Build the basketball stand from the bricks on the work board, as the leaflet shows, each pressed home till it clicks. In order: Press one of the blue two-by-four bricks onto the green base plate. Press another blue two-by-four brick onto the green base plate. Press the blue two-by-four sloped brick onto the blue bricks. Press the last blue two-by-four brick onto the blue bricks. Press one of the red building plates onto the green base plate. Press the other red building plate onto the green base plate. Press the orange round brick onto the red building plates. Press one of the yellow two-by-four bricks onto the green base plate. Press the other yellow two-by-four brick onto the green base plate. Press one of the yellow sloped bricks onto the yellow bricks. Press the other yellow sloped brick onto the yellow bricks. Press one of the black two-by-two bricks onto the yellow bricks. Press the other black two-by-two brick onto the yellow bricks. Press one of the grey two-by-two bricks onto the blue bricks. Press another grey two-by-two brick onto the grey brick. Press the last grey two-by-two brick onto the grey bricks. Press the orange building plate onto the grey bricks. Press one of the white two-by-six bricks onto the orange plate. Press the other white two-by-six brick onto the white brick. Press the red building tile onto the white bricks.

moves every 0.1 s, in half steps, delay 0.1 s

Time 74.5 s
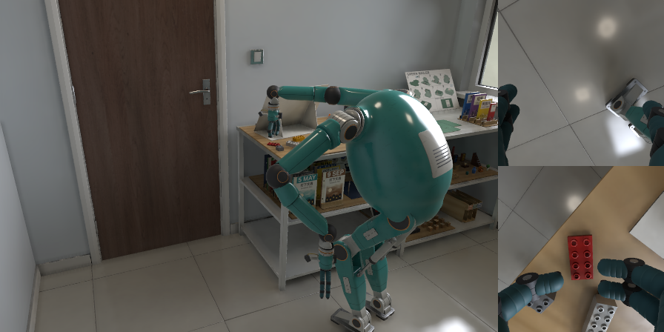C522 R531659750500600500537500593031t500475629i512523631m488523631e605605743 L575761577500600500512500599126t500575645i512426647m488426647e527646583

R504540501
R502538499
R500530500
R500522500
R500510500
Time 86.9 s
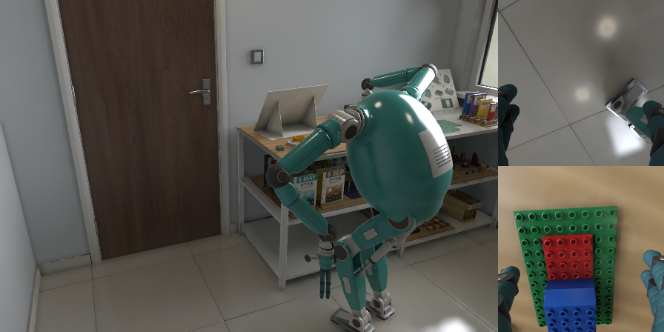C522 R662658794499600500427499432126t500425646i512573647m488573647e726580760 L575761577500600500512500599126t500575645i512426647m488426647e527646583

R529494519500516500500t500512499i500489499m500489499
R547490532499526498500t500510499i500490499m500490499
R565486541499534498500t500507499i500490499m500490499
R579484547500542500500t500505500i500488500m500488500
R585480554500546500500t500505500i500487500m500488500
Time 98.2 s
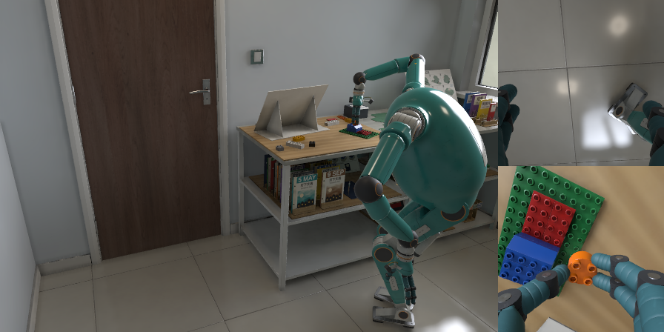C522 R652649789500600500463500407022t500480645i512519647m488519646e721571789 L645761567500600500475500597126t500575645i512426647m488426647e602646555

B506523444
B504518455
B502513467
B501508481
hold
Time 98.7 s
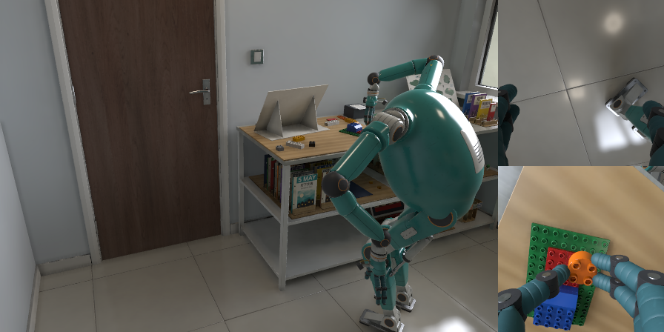C522 R668649785500600500447500415022t500480645i512519647m488519646e738571772 L622761568500600500493500600126t500575645i512426647m488426647e576646566

hold
hold
hold
hold
R495502510
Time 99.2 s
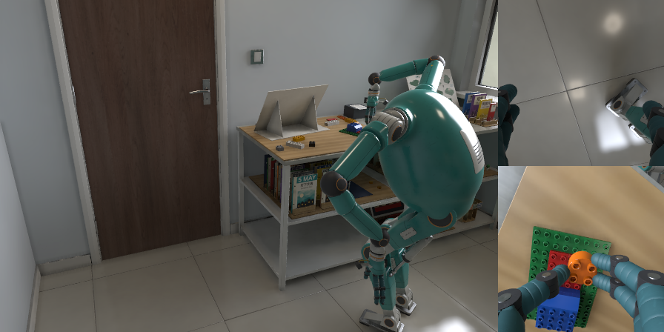C522 R669649785500600500447500415022t500480645i512519647m488519646e739571771 L622761568500600500493500600126t500575645i512426647m488426647e574646566

R490504522501500502500
R486508536502498506500
R482514543502498508500
R482526539504498507500
R487534527504498505500
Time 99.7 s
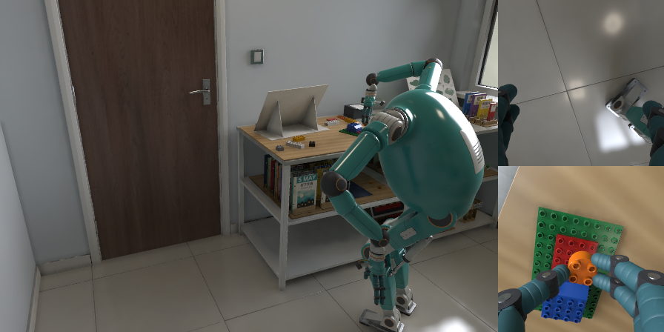C522 R665652794496600501448499415022t500480645i512519647m488519646e737575774 L622761568500600500493500600126t500575645i512426647m488426647e574646566

R495532512
R499524502501500502500
R500512500
hold
hold
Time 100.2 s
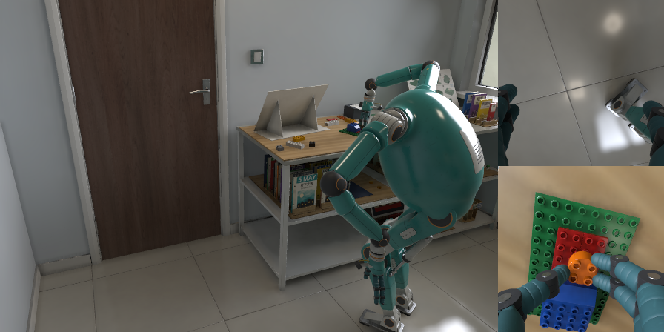C522 R664658796494600502448498414022t500480645i512519647m488519646e736578776 L622761568500600500493500600126t500575645i512426647m488426647e574646566

R500500500
R500502500
R502510501
R505518503
R503518503
R502512501t500527487m500478490
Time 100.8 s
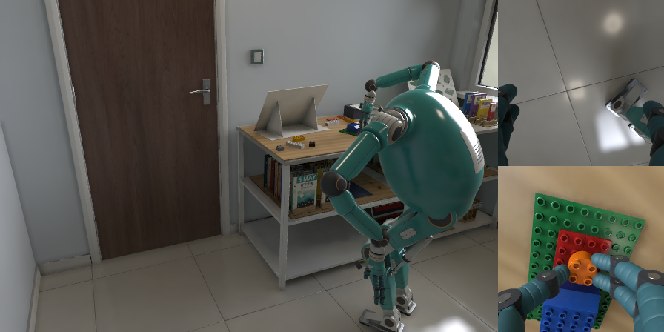C522 R664661797494600502448499414022t500480645i512519647m488519646e736579776 L622761568500600500493500600126t500575645i512426647m488426647e574646566

hold
R500502500
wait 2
R500506500
R499512498
R499516498
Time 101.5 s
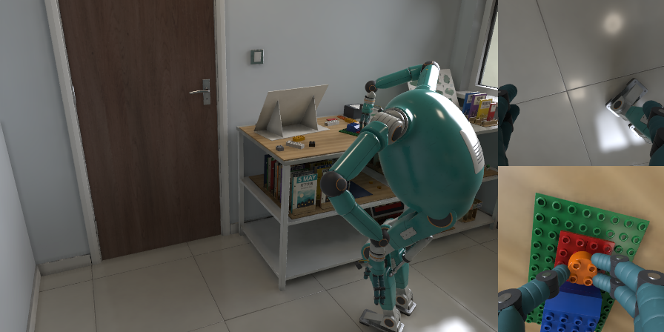C522 R664662797494600502448499414022t500480645i512518646m488519646e736579776 L622761568500600500493500600126t500575645i512426647m488426647e574646566

R499518498499500498500
R499520498
R500522500
R500522500
hold
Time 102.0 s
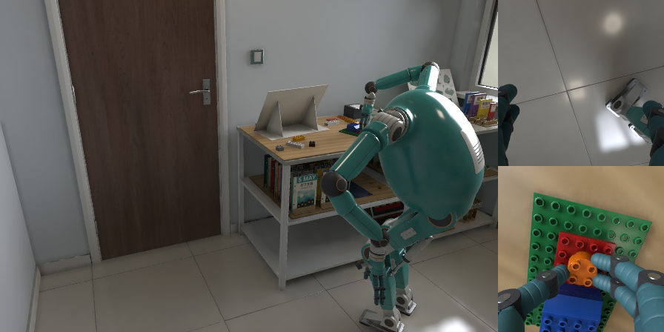C522 R664663797494600503448500415021t500480644i512518646m488519645e735580777 L622761568500600500493500600126t500575645i512426647m488426647e574646566

hold
R500514500t500515495i500488497m500489497
R500508500t500501500i500499500m500500501
R500504500t500499500i500501500m500501500
R500500500t500498500i500502500m500502500
R500494500t500497500i500503500m500503500
R498484501t500492500i500509500m500508500
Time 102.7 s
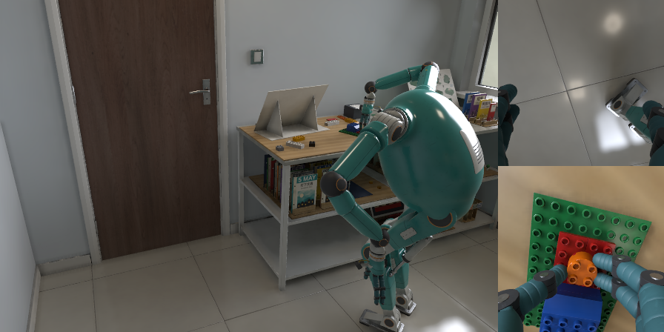C522 R664663797494600502448499415026t500477645i512521646m488521646e735580777 L622761568500600500493500600126t500575645i512426647m488426647e574646566

R499468504500502500500t500491500i500510500m500509500
R498456515500504500500t500494500i500507500
R494458543500510500500
R493470573499514498500
R490480593499516498500
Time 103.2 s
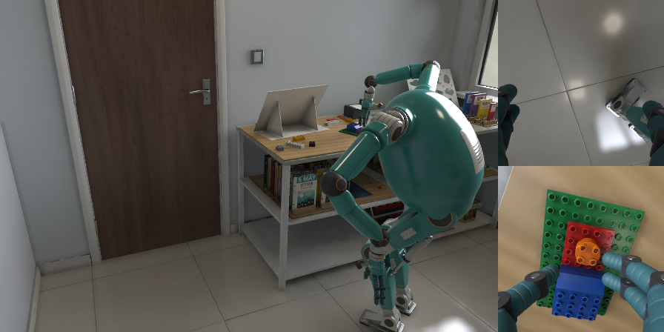C522 R664654801494600502445499417045t500469645i512530647m488530646e736579776 L622761568500600500493500600126t500575645i512426647m488426647e574646566

R489486602501518498500
R489488603501518498500
R489490602501518498500
R489492602501518498500
R487494602501518498500
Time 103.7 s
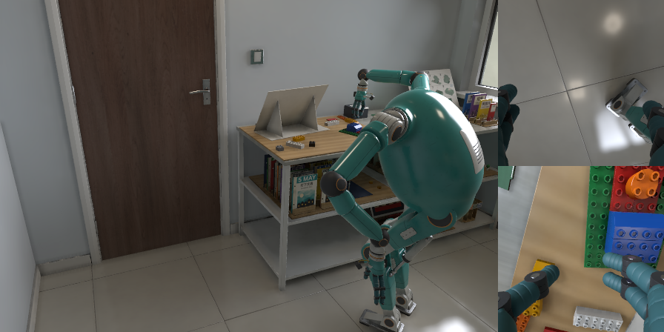C522 R662649828496600502432499427045t500468645i512531647m488531646e726595785 L622761568500600500493500600126t500575645i512426647m488426647e574646566

R488496598503518497500
R488498591503516497500
R490502578503514497500
R492510563503512497500
R495514552503510497500
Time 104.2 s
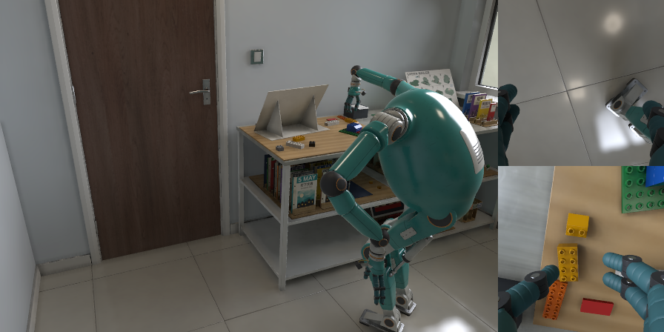C522 R659649853497600502421499438045t500468645i512531647m488531646e701605791 L622761568500600500493500600126t500575645i512426647m488426647e574646566

R497522532
R498528513
R502522506
hold
hold
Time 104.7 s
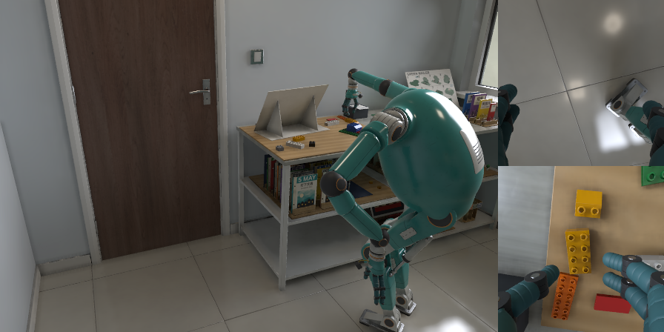C522 R659654860499600503419500442045t500468645i512531647m488531646e688605790 L622761568500600500493500600126t500575645i512426647m488426647e574646566

hold
R502518501502498499500
R502536501502496499500
R502542501
R500536500
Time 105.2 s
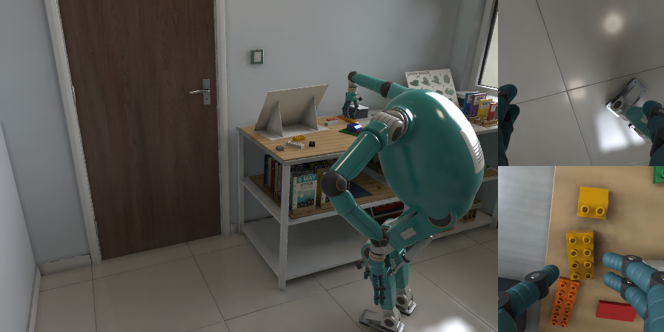C522 R659659860499600504420502440045t500468645i512531647m488531646e690608791 L622761568500600500493500600126t500575645i512426647m488426647e574646566

R500528500
R500520500
hold
hold
hold
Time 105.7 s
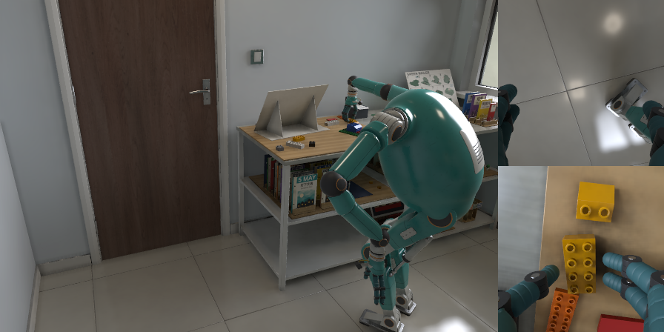C522 R659665860499600504420501440045t500468645i512531647m488531646e691611790 L622761568500600500493500600126t500575645i512426647m488426647e574646566

Rt500504500i500495500m500496500
hold
Rt500504500i500495500m500496500
Rt500504500i500495500m500496500
Rt500504500i500495500m500496500
Rt500504500i500495500m500496500
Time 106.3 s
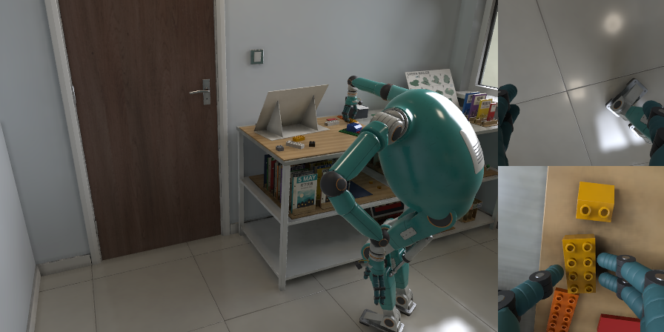C522 R659665860499600504420501440034t500474645i512524647m488526646e691611790 L622761568500600500493500600126t500575645i512426647m488426647e574646566

Rt500504500i500495500m500496500
Rt500499500i500499500m500496500
Rm500496500
Rt500506498i500495498m500497499
R501490502t500519494i500486496m500490497
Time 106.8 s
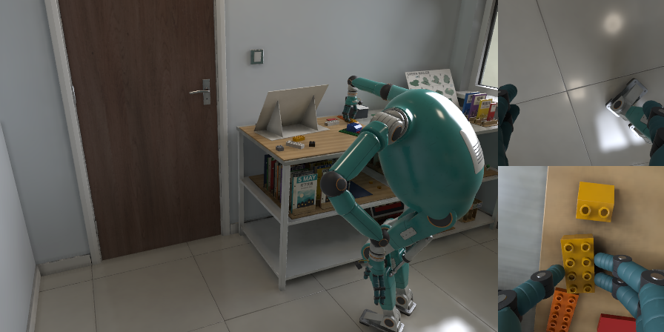C522 R659665860499600504420501440030t500474645i512521647m488521646e691611790 L622761568500600500493500600126t500575645i512426647m488426647e574646566

R500474500500498500500t500528488i500479492m500482493
R500456492499488498500t500529487i500477491m500480492
R502444480498478499500i500476491m500479492
R505454461498470501500t500513495i500487496m500487496e570480502
R508472443498464501500i500489497m500490498
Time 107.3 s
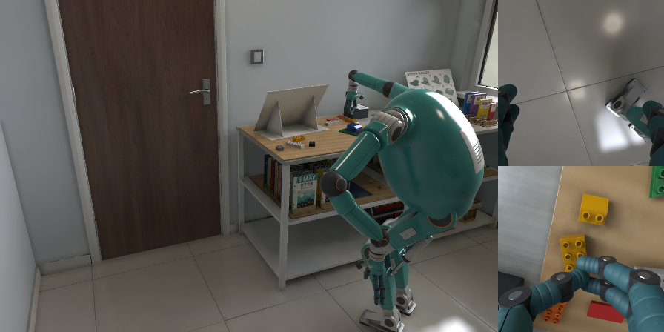C522 R659655858499600503427502432000t500499636i512504641m488505640e693607791 L622761568500600500493500600126t500575645i512426647m488426647e574646566

R509486445498468501500t500489509i500505505m500506506
R504494472t500490508i500504505m500505505
Rt500493506i500502503m500502503
R498500501t500500502i500498501m500497501
Rt500503501m500496500
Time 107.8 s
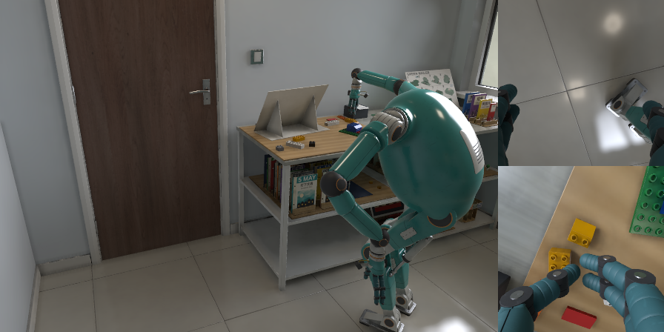C522 R660652849498600503440502420000t500491645i512507646m488508646e708605790 L622761568500600500493500600126t500575645i512426647m488426647e574646566

Rt500502500m500499500
R500500500t500510495i500492496m500492496
R498496509500502500500t500505497i500497498m500497498
R497492518500504500500t500490500i500511500m500511500
R495488533500510500500t500476501i500521501m500517501
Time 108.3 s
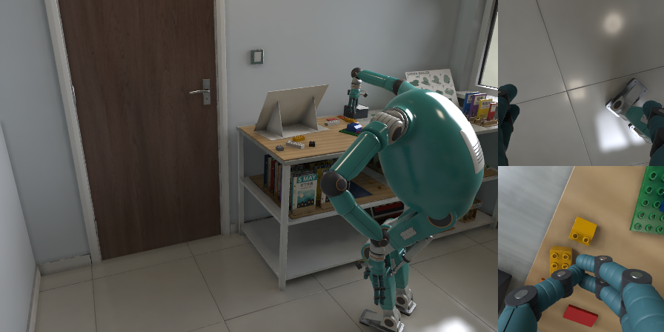C522 R660651850498600503439501421000t500495644i512504645m488504645e707605791 L622761568500600500493500600126t500575645i512426647m488426647e574646566

R495484547502514499500t500476502i500524502m500524502
R495494547502514499500t500483501i500518501m500519501
R495514539501512498500
R497526524501508498500m500505500
R498526509502504499500
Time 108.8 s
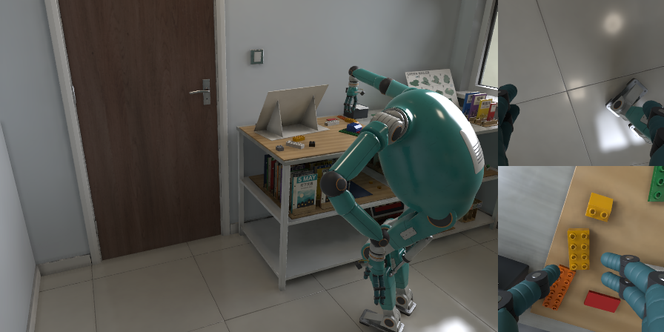C522 R659651861499600502431501428044t500469646i512529647m488530647e688603790 L622761568500600500493500600126t500575645i512426647m488426647e574646566

R503518503i500501500
hold
hold
hold
hold
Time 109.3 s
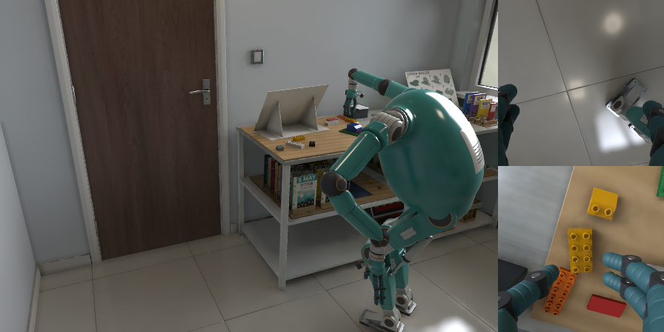C522 R659654861499600503430502429045t500468646i512530647m488531647e687604790 L622761568500600500493500600126t500575645i512426647m488426647e574646566

R501518502
R501536502
R500544500
R500538500
R500528500
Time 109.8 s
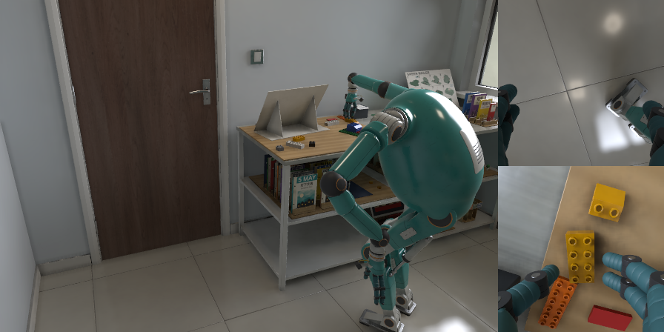C522 R659662862499600504430502429045t500468646i512530647m488531647e687608790 L622761568500600500493500600126t500575645i512426647m488426647e574646566

R500520500
R500512500
hold
hold
R500498500499502498500t500505500i500495500m500496500
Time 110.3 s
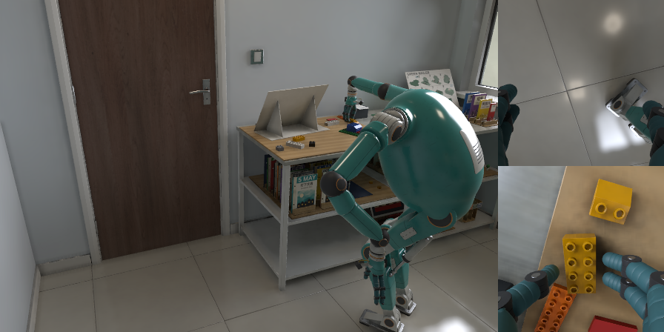C522 R659665862499600504430502429045t500468646i512530647m488531647e687610790 L622761568500600500493500600126t500575645i512426647m488426647e574646566

Rm500495500
Rt500505500i500495500m500495500
R502500499t500505500i500495500m500495500
Rt500505500i500495500m500495500
Rt500505500i500495500m500495500
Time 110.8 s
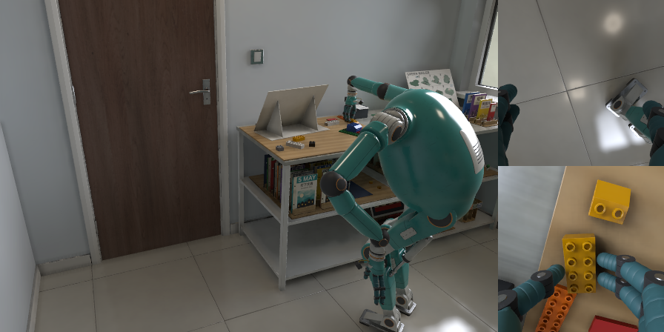C522 R659665862500600503429502429032t500475646i512524647m488524647e686610790 L622761568500600500493500600126t500575645i512426647m488426647e574646566

Rt500501500i500494500m500495500
R500498500t500506498i500495499m500496499
R500490500t500518493i500487495m500488495
R500478500500498500500t500528487i500480492m500480492
R501460496500492500500t500530485i500478490m500478491
R500448487500486500500i500478491
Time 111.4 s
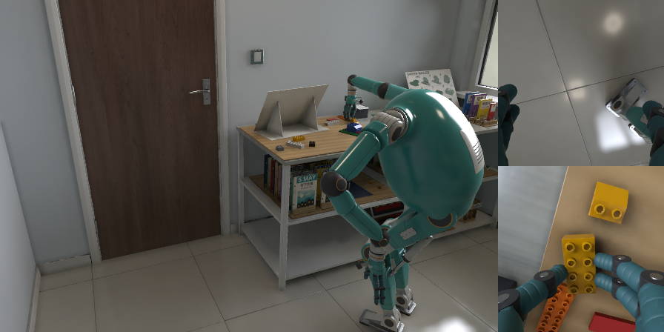C522 R659663862500600503430502429026t500478645i512521647m488521646e687609790 L622761568500600500493500600126t500575645i512426647m488426647e574646566

R504456472498478501500t500529487
R508472456498474501500i500477491
R507480448498472501500
R508482435499466502500e586484495
R510486416499456502500e597472488
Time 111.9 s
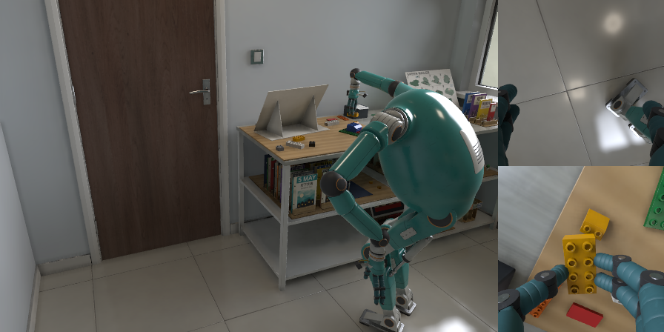C522 R660652853499600503446502416025t500479645i512521647m488521646e703607791 L622761568500600500493500600126t500575645i512426647m488426647e574646566

R513492404498452501500e593464482
R514496400496450501500e579450476
R512500400496450501500
R512500400496450501500
R512498400497450503500
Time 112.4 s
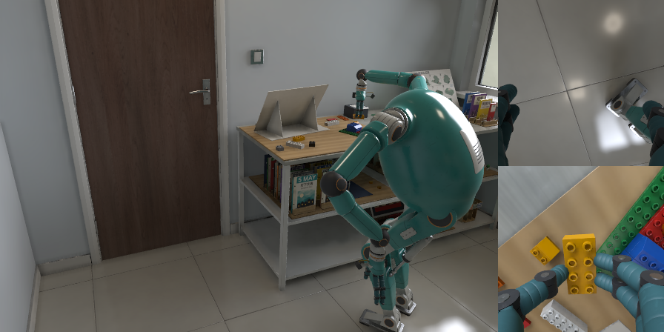C522 R663650827498600503487503401025t500479645i512521647m488521646e726595785 L622761568500600500493500600126t500575645i512426647m488426647e574646566

R510498401497450503500
R510500401499450502500
R510502401499450502500
R510504401498450501500
R510510403498450501500
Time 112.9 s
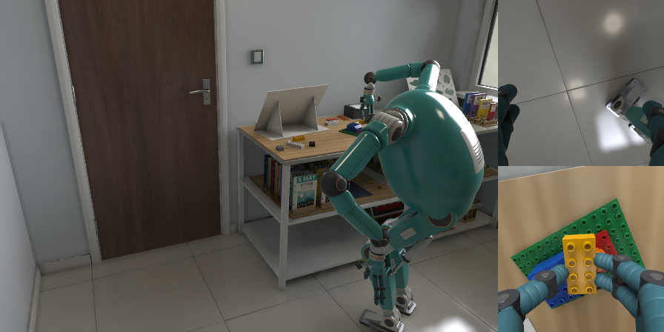C522 R666651800497600502534503406025t500479645i512521647m488521646e736576775 L622761568500600500493500600126t500575645i512426647m488426647e574646566

R510520416499452502500
R508532435499460502500
R503536461499474502500
R502534485498488501500
R501522498
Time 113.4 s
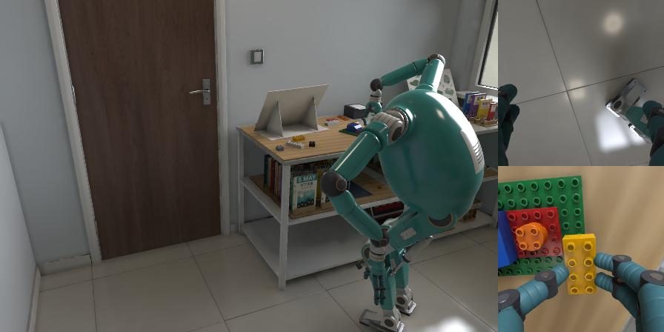C522 R668657780495600501567504426025t500479645i512521647m488521646e738570770 L622761568500600500493500600126t500575645i512426647m488426647e574646566

R498508501
hold
R500500500
hold
R497504503
R490510509503502497500
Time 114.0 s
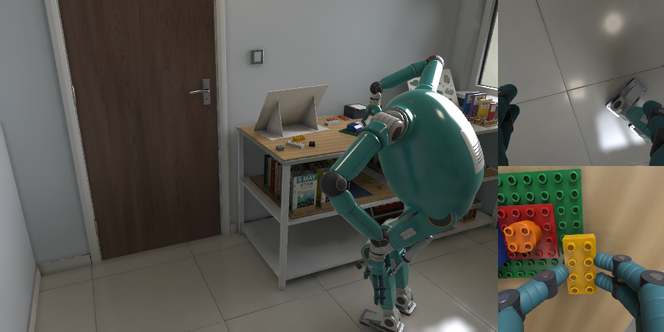C522 R668660779496600500568503427025t500479645i512521647m488521646e737571771 L622761568500600500493500600126t500575645i512426647m488426647e574646566

R489512512505502494500
R492508509503502495500
R495506506
R499506502
R500506500
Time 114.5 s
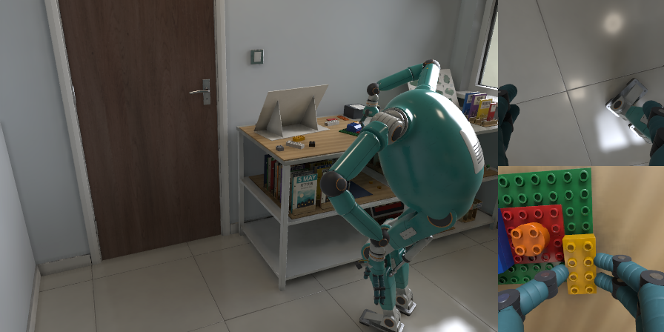C522 R666663782499600502567502426025t500479645i512521647m488521646e736577776 L622761568500600500493500600126t500575645i512426647m488426647e574646566

hold
hold
hold
R500506500
R500512500
R500516500
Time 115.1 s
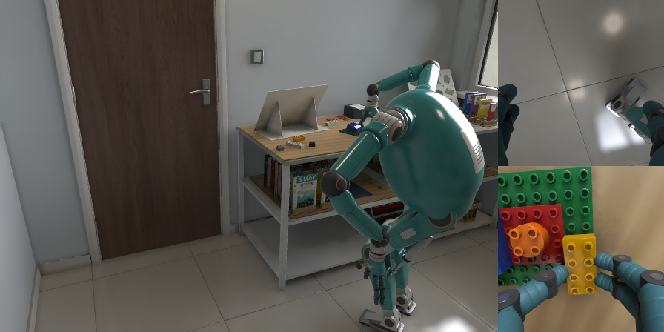C522 R666663782499600502567503426025t500479645i512521646m488521646e735578776 L622761568500600500493500600126t500575645i512426647m488426647e574646566

R500520500
R501524502
R502526501
R500530500
R502532499
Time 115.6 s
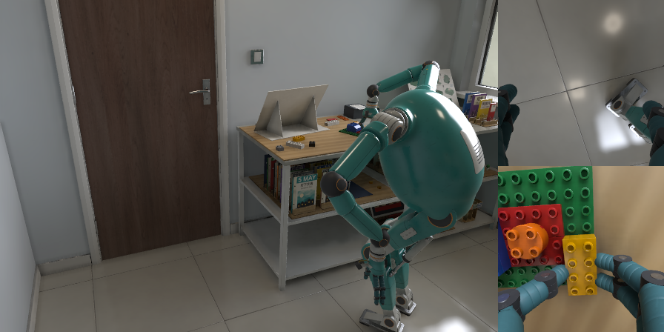C522 R666665782498600503567503426025t500479644i512521646m488521645e735579776 L622761568500600500493500600126t500575645i512426647m488426647e574646566

R502532499
hold
R502530499
hold
R502528499t500521491i500482494m500482494
R502520499t500507498i500494499m500494499
R502510499t500499500i500501500m500501500
R502502499t500498500i500502500m500502500
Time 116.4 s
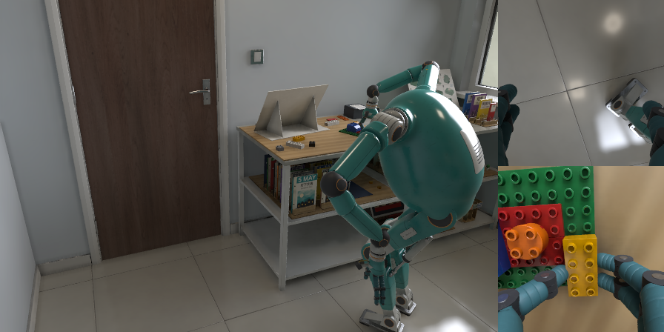C522 R666665782498600503567503426027t500479644i512522646m488523646e735579777 L622761568500600500493500600126t500575645i512426647m488426647e574646566

R502494499t500497500i500502500m500502500
R502488499t500496500i500503500m500503500
R500482500
R496470499t500497500i500503500
R485458500t500497501m500501500
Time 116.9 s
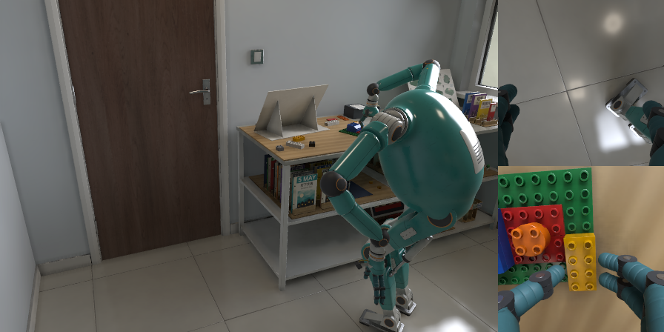C522 R666662782499600502567502426035t500474644i512526646m488526646e736577775 L622761568500600500493500600126t500575645i512426647m488426647e574646566

R455460497500502500500m500501500
R426470491499504498500t500498501i500501500m500501501
R407480490499504498500m500501501e420630568
R399486491500504500500e397618554 Le500500500
R396488487500504500500
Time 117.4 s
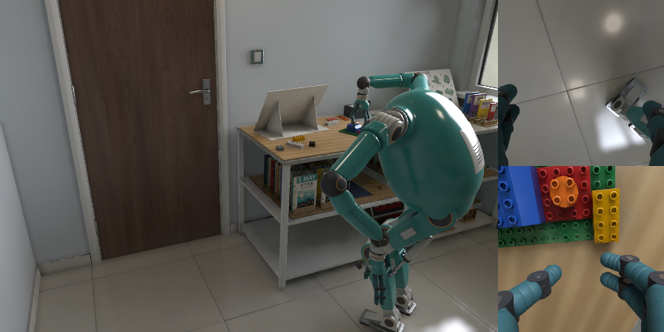C522 R649653780499600501565501424040t500471645i512528646m488528647e726595785 L622761568500600500493500600126t500575645i512426647m488426647e574646566

R397492485500504500500
R397494485500504500500e384536510
R398492487500504500500e392508501
R400492488500504500500e396490494
R400494488502504499500e402492488
